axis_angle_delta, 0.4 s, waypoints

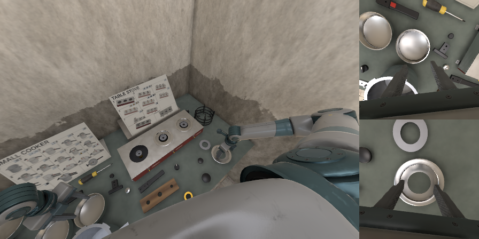R 340 -435 35, 0 0 -100, 31 -95 0, 80. L 307 380 197, 0 0 -100, 74 -67 0, 62. Base. Camera 124 -27 853, 58 -22 -78, -35 -94 0

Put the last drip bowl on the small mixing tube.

right position: 0.0 0.0 -2.1; rotation: -0.77 -0.62 -0.12 0.2
left position: 0.0 0.0 0.0
base: 0.0 0.0 0.0
